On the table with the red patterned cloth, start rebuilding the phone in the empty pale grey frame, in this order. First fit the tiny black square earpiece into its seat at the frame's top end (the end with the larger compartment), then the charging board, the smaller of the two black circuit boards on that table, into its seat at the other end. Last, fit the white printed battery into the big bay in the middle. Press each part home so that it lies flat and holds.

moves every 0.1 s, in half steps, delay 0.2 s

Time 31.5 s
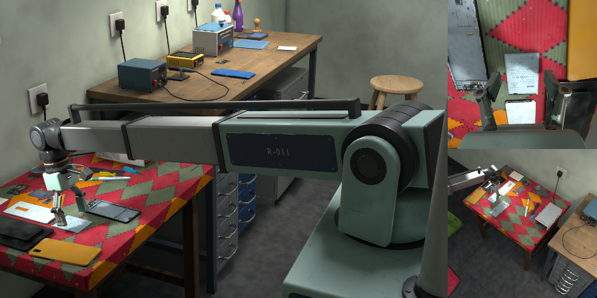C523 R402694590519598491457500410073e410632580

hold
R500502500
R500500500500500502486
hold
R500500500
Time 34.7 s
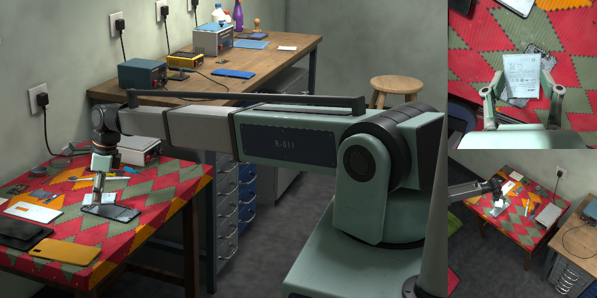C523 R416687607480598500499499600062e444626589

R514536513500556500500
R507532508
R502520502500510500500
hold
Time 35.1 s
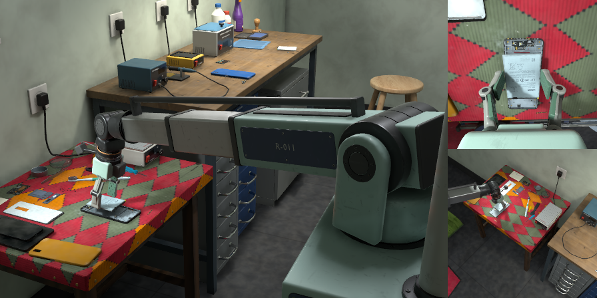C523 R419692610482598510545500589062e446631587

hold
hold
R500506498
R500512500500500502500
R500516500
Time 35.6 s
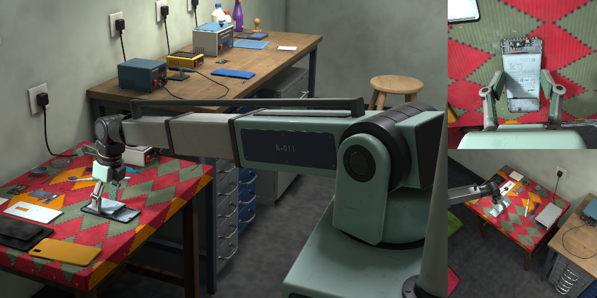C523 R419693610482598510546500589062e446632587

R500514500
hold
R500504500500500500510
R500500500500500500507
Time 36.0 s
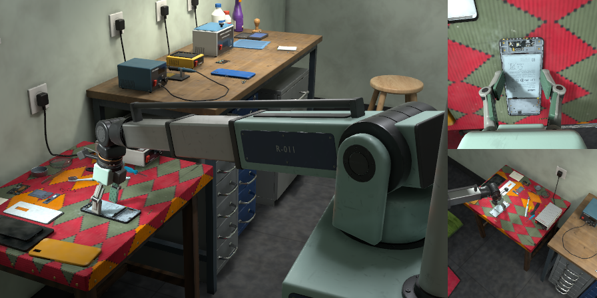C523 R419696610481598510546500589062e446634587

hold
hold
hold
R500492500
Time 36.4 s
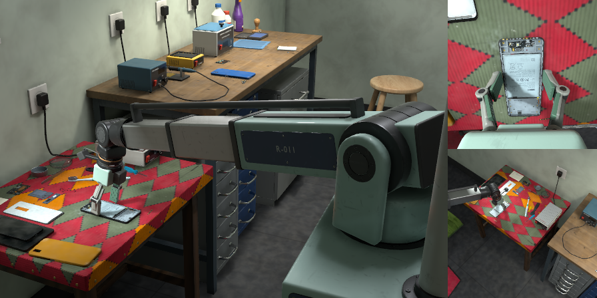C523 R419696610481598510546500589070e446634587

R500486500
R500486500
hold
hold
R500500500500500500474
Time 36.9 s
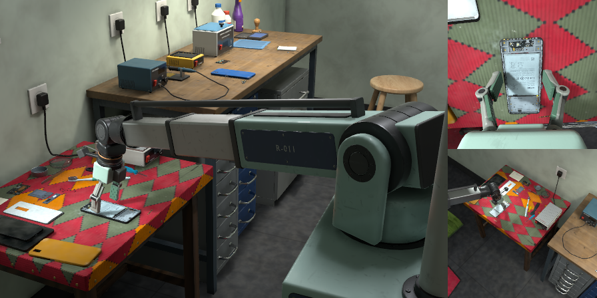C523 R419694610481598510546500589070e446633587

hold
hold
hold
hold
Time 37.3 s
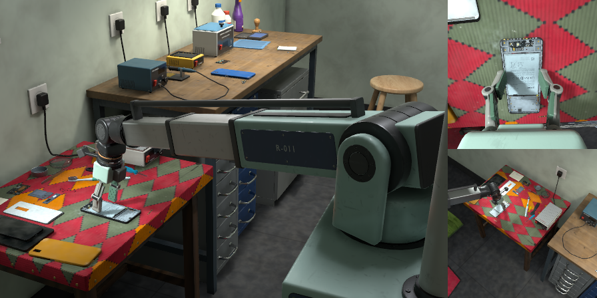C523 R419694610481598510546500589046e446632587

hold
R500504500
R500510500500500498500
R500516500
R500520500
R500522500
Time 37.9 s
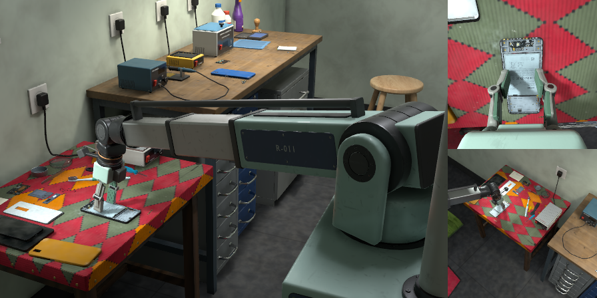C523 R419695610481598510546500589044e446633587

R500528500
R500530500
hold
hold
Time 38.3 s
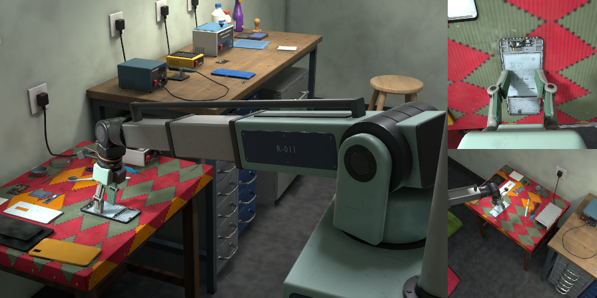C523 R419695610482598510546500589044e446634587

R500516500
R500500500
R502482500
R502460498
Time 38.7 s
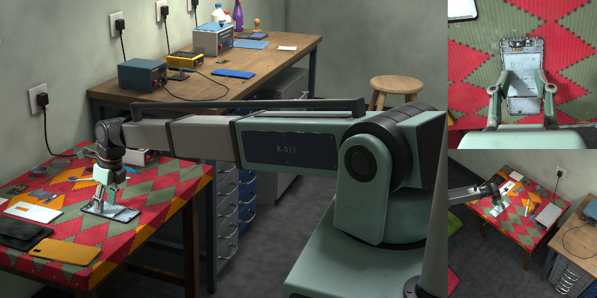C523 R419695610482598510546499589044e446634587

R508432493
R513414486500500500540
R521410476500500500540
R527414471500500500540
